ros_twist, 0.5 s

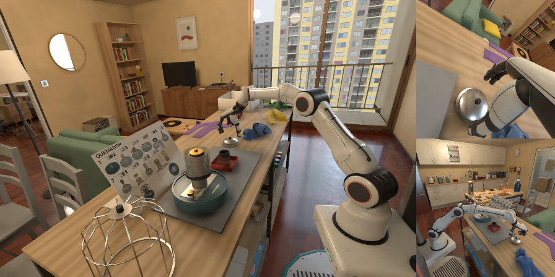R 584 -595 906, -1 1 -100, 84 -54 -1, 120, tips 21 -4 176, 34 137 178, 9 137 178, -14 57 94, -31 56 85. Camera 456 656 1426, 20 -89 -40, -98 -18 -8

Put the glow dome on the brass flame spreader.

twist: {linear: {x: 0.000, y: -0.003, z: -0.002}, angular: {x: 0.00, y: -0.01, z: 0.00}}
gripper: {position: 0.120}
thumb: {thumb_x: 0.000, thumb_y: 0.000, thumb_z: 0.000}
index: {index_x: 0.000, index_y: 0.000, index_z: 0.000}
middle: {middle_x: 0.000, middle_y: 0.000, middle_z: 0.000}
ring: {ring_x: 0.000, ring_y: 0.000, ring_z: 0.000}
little: {little_x: 0.000, little_y: 0.000, little_z: 0.000}
